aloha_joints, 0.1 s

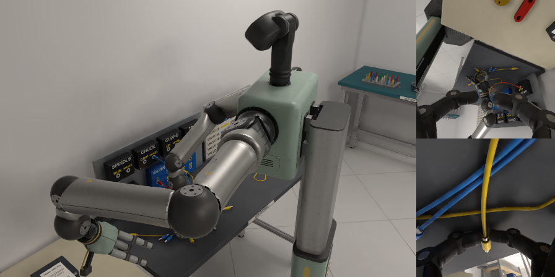R joints 63 6 -108 75 -57 1 -67, 355 74 3, -32 24 -92, -71 -70 7, 7, tips 0 -14 129, 23 101 130, 0 11 131, -23 102 129. L joints 61 100 -64 98 -83 38 -83, 347 497 328, 5 -56 -83, 99 10 -1, 17, tips 0 18 129, 23 -103 129, 0 -16 131, -23 -103 129. Torso joints 874. Base. Camera -224 1082 1077, 38 -79 -47, -90 -43 -2
[1.056, 1.747, -1.117, 1.717, -1.445, 0.667, -1.454, 0.13, 0.000, 0.018, 0.129, 0.023, -0.103, 0.129, 0.000, -0.016, 0.131, -0.023, -0.103, 0.129, 1.093, 0.098, -1.884, 1.311, -0.992, 0.025, -1.162, 0.06, 0.000, -0.014, 0.129, 0.023, 0.101, 0.130, 0.000, 0.011, 0.131, -0.023, 0.102, 0.129, 0.874, 0.000, 0.000, 0.000]

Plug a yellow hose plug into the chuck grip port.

[1.057, 1.747, -1.117, 1.717, -1.445, 0.667, -1.454, 0.13, 0.000, 0.018, 0.129, 0.023, -0.102, 0.130, 0.000, -0.017, 0.131, -0.023, -0.103, 0.129, 1.092, 0.099, -1.884, 1.310, -0.991, 0.025, -1.162, 0.00, 0.000, -0.011, 0.129, 0.023, 0.103, 0.129, 0.000, 0.006, 0.131, -0.023, 0.102, 0.130, 0.874, 0.000, 0.000, 0.000]
